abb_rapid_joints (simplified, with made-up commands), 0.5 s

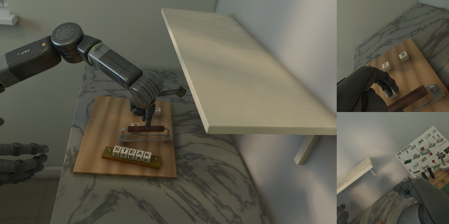R joints 121 61 -46 143 -101 90 -36, 371 -137 349, 52 78 -34, 83 -56 -2, 96, tips 15 -12 123, 21 106 124, 4 106 125, -13 107 122, -28 104 102. L joints 127 22 -118 71 92 -109 138, 595 253 107, 7 1 -100, 15 -99 0, 30, tips 15 -24 124, 24 -70 125, 7 -69 125, -10 -40 66, -21 -39 60. Torso joints 176. Base. Camera 578 -512 691, 9 82 -57, 99 -2 13
T_ROB_R: MoveAbsJ [120.6,61.0,-45.6,143.0,-101.5,90.0,-35.8], v10, fine, tool0;
T_ROB_R: g_MoveTo 96.0;
T_ROB_R: Set_thumb [14.9,-12.0,123.1];
T_ROB_R: Set_index [21.1,105.6,124.2];
T_ROB_R: Set_middle [3.9,106.3,125.3];
T_ROB_R: Set_ring [-12.5,106.7,121.6];
T_ROB_R: Set_little [-28.2,104.4,102.2];
T_ROB_L: MoveAbsJ [126.8,21.9,-118.3,70.7,91.9,-108.7,137.7], v10, fine, tool0;
T_ROB_L: g_MoveTo 30.5;
T_ROB_L: Set_thumb [15.3,-24.2,124.1];
T_ROB_L: Set_index [23.9,-70.1,125.3];
T_ROB_L: Set_middle [6.6,-69.2,125.1];
T_ROB_L: Set_ring [-9.7,-40.2,66.3];
T_ROB_L: Set_little [-21.3,-39.0,59.7];
Set_torso [176.4];
Set_base [0.0,0.0,0.0];

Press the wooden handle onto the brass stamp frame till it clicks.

T_ROB_L: MoveAbsJ [124.7,22.4,-118.4,72.0,90.9,-107.2,139.5], v50, fine, tool0;
T_ROB_L: g_MoveTo 18.8;
T_ROB_L: Set_thumb [15.4,-30.5,124.2];
T_ROB_L: Set_index [23.8,-63.6,125.3];
T_ROB_L: Set_middle [6.6,-63.3,125.1];
T_ROB_L: Set_ring [-10.7,-40.2,66.3];
T_ROB_L: Set_little [-21.0,-39.1,60.3];
Set_base [0.2,0.0,0.0];
